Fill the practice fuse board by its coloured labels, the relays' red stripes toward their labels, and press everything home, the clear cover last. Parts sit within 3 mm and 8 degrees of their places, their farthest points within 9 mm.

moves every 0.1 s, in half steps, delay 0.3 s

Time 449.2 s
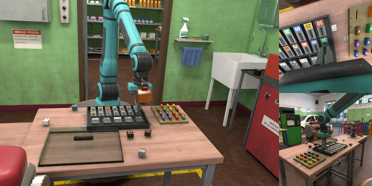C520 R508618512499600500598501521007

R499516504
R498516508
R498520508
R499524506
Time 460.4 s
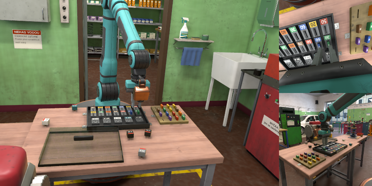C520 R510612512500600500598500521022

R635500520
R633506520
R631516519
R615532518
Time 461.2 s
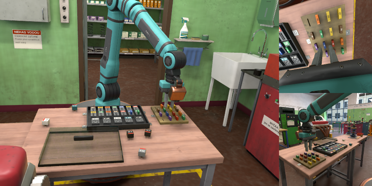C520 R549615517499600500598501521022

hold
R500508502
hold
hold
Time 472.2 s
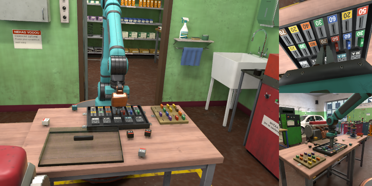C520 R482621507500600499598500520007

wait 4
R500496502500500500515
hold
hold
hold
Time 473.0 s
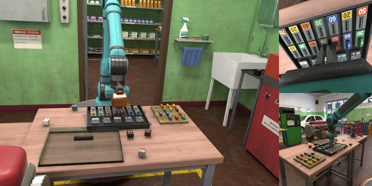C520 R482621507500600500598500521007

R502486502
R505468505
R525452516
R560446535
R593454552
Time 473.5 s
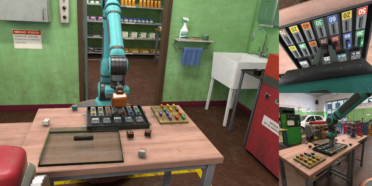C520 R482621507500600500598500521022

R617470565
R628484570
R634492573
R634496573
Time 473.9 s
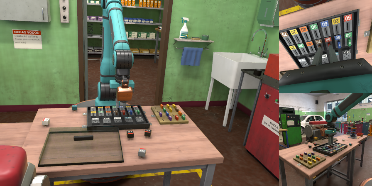C520 R491613512499600500598501520022

R635498575
R633502575
R633508575
R623522569
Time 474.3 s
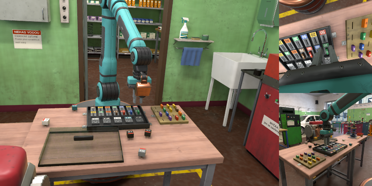C520 R512612523499600500598501521022

R604542559
R575554542
R544556526
R520544512
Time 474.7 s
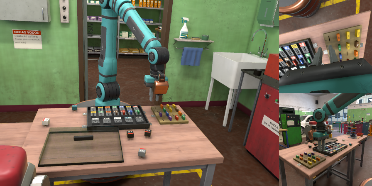C520 R533614534499600500598501521022

R505526505
hold
hold
hold
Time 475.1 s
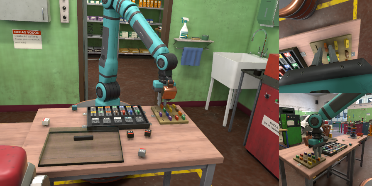C520 R540622538499600500598501521022

hold
R500498502500500500478
hold
hold
hold
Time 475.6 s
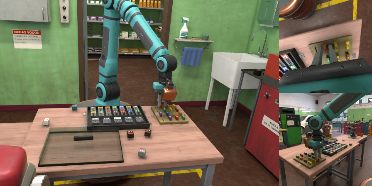C520 R540623538500600500598500521022

R498488500
R498468500
R481448492
R454434478
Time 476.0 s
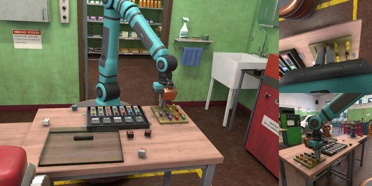C520 R540623538500600500598500521007

R422436463
R394454449
R379472442
R372486438
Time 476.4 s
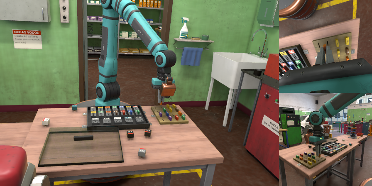C520 R535614535500600500598500520007

R368494438
R368498438
R366498435
R368498436
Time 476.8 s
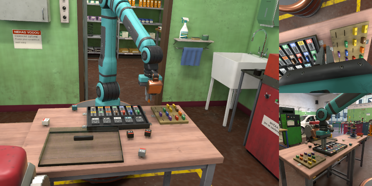C520 R516611526500600500598499520007

R366500435
R368502438
R373508441
R387514446
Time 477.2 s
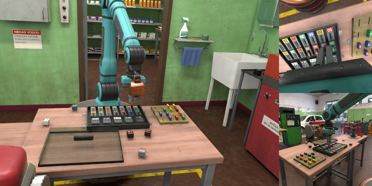C520 R495611515501600500598499520007

R411524457
R444532474
R472530488
R488520498
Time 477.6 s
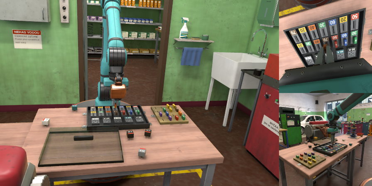C520 R477613506500600500598499520007

hold
R500502502
hold
hold
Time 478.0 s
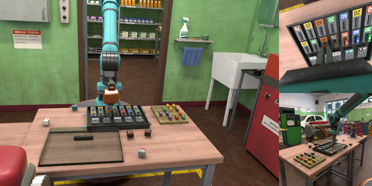C520 R473617505500600500598500521007

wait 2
R500504502
R500512502
R500518502
R502520502
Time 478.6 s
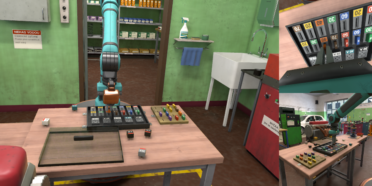C520 R473617505500600500598500521007

R502516500
R500516498
R499518504
R498522508
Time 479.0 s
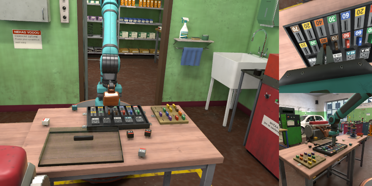C520 R473620505500600500598500521007

R498528508
R499530506
R499518504
R500504502
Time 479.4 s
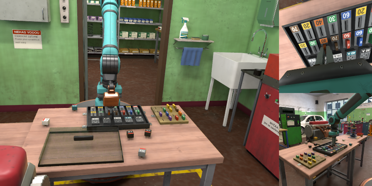C520 R473620505500600499598500521007

R500496502
hold
hold
hold
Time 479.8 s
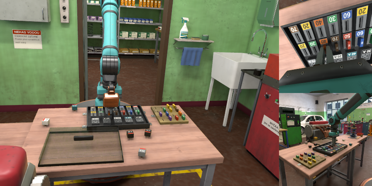C520 R473621505500600500598500521007

hold
hold
R500496502500500500515
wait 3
R502488502
R504468503
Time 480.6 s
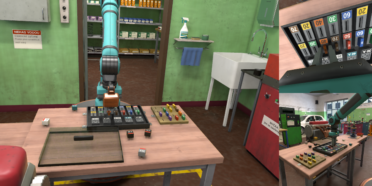C520 R473621505500600500598500520022

R523452509
R557442520
R593450532
R618464541
R632480544
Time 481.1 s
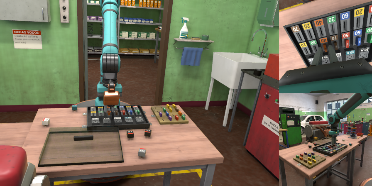C520 R475617505500600500598500520022

R638490545
R639496548
R639498548
R639498548
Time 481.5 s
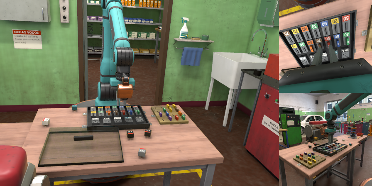C520 R493611511499600500598501521022

R639498548
R639504548
R637512547
R624528542
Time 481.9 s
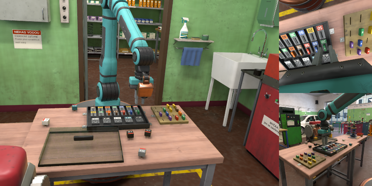C520 R515611518499600500598501521022

R601548535
R568558525
R538558512
R517544506
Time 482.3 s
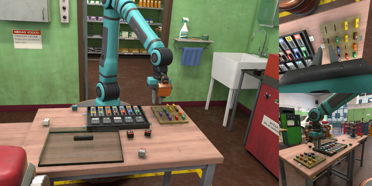C520 R536613525499600500598501521022

R504526503
hold
hold
hold
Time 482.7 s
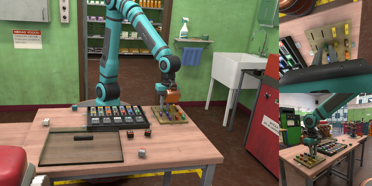C520 R542622527499600500598501521022

hold
R500498500500500500478
hold
hold
hold
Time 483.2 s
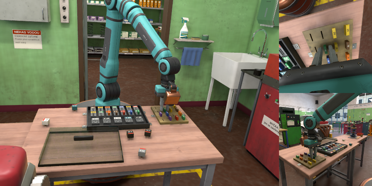C520 R542623527500600500598500521022

R500488502
R498470502
R482450496
R455434489
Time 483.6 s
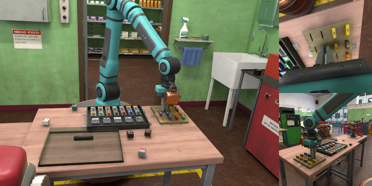C520 R543623527500600500598500521007

R423436478
R396452470
R379470464
R369486460
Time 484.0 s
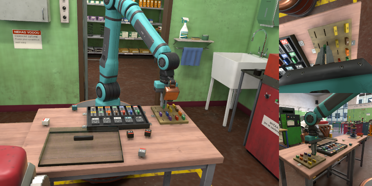C520 R537615525500600500598500520007

R365494460
R365498462
R365498462
R365498462
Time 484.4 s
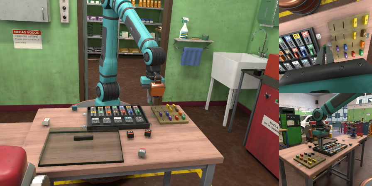C520 R518611519501600500598499520007

R363498459
R363498459
R363500459
R365502462
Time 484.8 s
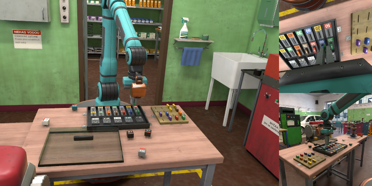C520 R497611513501600500598499520007

R373508463
R386516468
R413524476
R446532485
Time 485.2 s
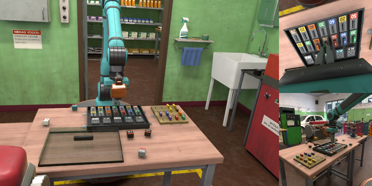C520 R476611506501600500598499520007

R473530492
hold
R498508502
hold
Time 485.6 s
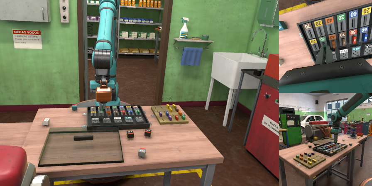C520 R465616503500600500598500520007

hold
hold
R499506504
R501514504
R501518504
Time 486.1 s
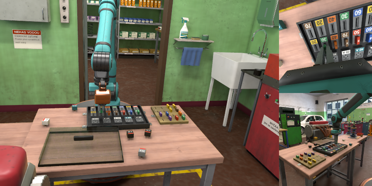C520 R464617503500600500598500521007

R502518502
R500516500
R500516498
R500518502
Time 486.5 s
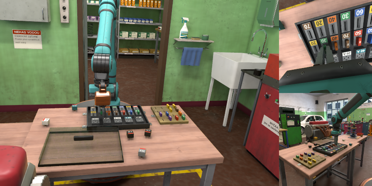C520 R464620503500600500598500521007

R498522508
R498528508
R499530506
R499518504
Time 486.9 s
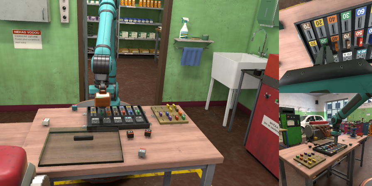C520 R464620503500600500598500521007

R500502502
R500496502
hold
hold
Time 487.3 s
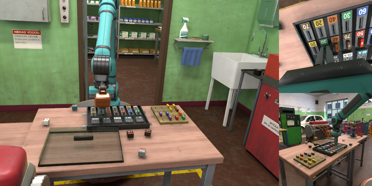C520 R464621503500600500598500521007

hold
hold
hold
R500496502500500500515
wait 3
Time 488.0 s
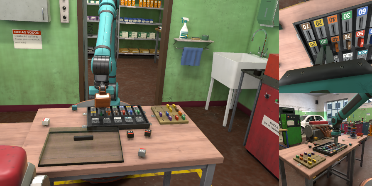C520 R464621503500600500598500521017

R504486503
R505466503
R529452510
R565446522
R604456532
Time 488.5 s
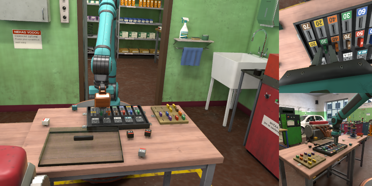C520 R464620503500600500598500520022

R629470539
R640484544
R644494545
R645498547
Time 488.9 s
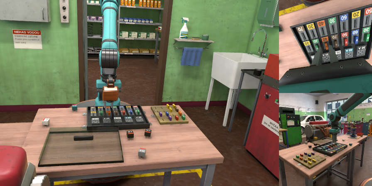C520 R477613507500600500598500521022

R645498547
R647498547
R647498547
R647500547
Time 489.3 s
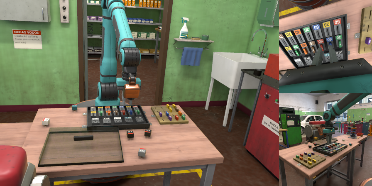C520 R500612513499600500598501521022

R646500545
R646502545
R646506545
R634522542
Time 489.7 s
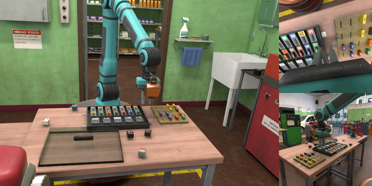C520 R523612520499600500598501521022

R613542536
R583554526
R548556516
R521544506
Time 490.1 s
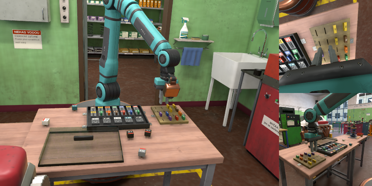C520 R545615527499600500598501521022

R505526503
hold
hold
hold
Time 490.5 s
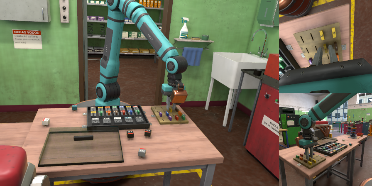C520 R551623529499600500598501521022

R498498500500500500478
hold
hold
R500498502
R500494502
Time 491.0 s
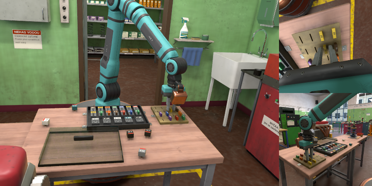C520 R551623529500600500598500521007

R500478502
R492458498
R465440491
R430432481
R398444472
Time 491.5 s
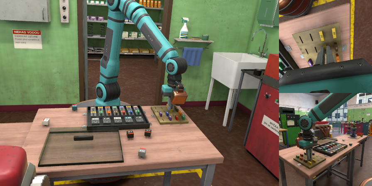C520 R551622529500600500598500521007

R376462466
R365482463
R359492460
R357496460
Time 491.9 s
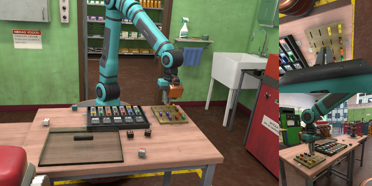C520 R540612526500600500598500521007

R357498462
R357498462
R357500462
R357498460
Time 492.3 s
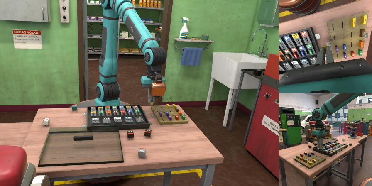C520 R519611519501600500598499520007

R357500460
R357498462
R357500462
R357500462
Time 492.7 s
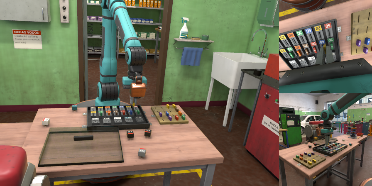C520 R496611513501600500598499520007

R359504462
R368510464
R386518468
R421528477
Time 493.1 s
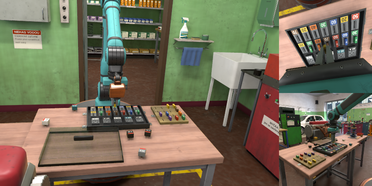C520 R474611506501600500598499520007

R453532488
R480526496
hold
hold
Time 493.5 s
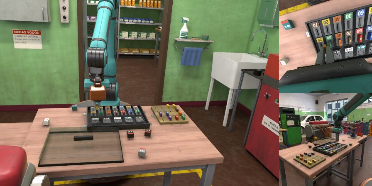C520 R457614502500600500598499520007

hold
hold
R500506502
R502514502
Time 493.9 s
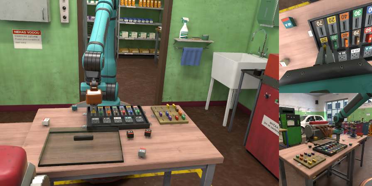C520 R455617501500600500598500521007

R502518502
R502518500
R500516500
R500516498
R499518504
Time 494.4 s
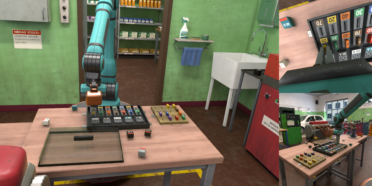C520 R455619501500600500598500520007

R498522508
R498528508
R499528506
R499516504
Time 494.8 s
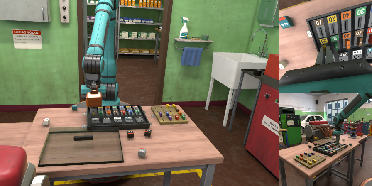C520 R455620501500600500598500521007

R500500502
R500496502
hold
hold
